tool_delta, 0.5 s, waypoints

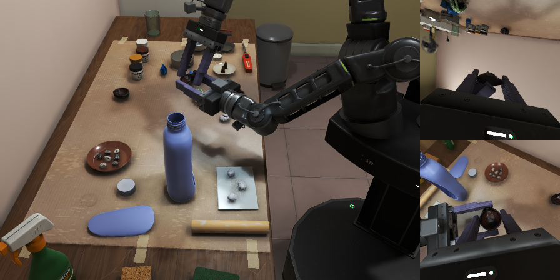R -56 595 959, -37 85 -38, -72 0 69, 52. L -59 605 957, -72 0 69, -69 1 -72, 57. Camera 781, 0 65 76, 100 0 0

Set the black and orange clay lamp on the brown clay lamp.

R499501500501500501495 L501500499500500500515
